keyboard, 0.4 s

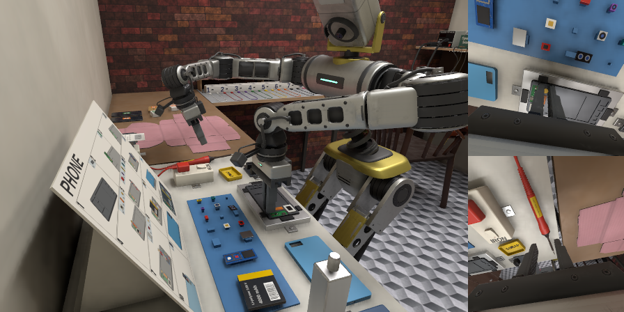R -103 321 913, 33 94 10, -31 0 95, 33. L 83 378 604, 1 100 -5, -31 5 95, 9. Base. Camera 409, 0 39 92, 100 0 0

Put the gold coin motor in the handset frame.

L> z5
